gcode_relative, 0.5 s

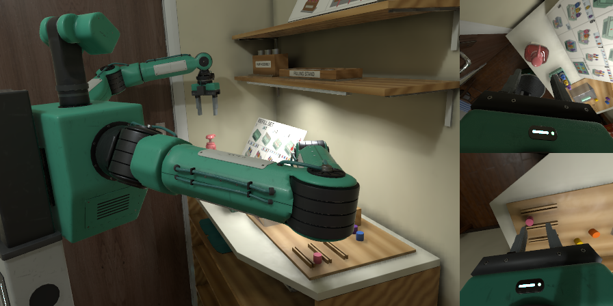R 449 -426 890, -1 -1 -100, 44 90 -1, 40. L 698 251 1129, 1 -1 -100, 33 -94 1, 64. Base. Camera -316 -936 1347, 67 70 -25, 71 -70 -6

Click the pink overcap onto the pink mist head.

T1 G91 G1 X-4.5 Y-12.0 Z-10.8 A0.2 B0.1 C0.6 S39.5
T2 G91 G1 X0.4 Y0.0 Z-0.3
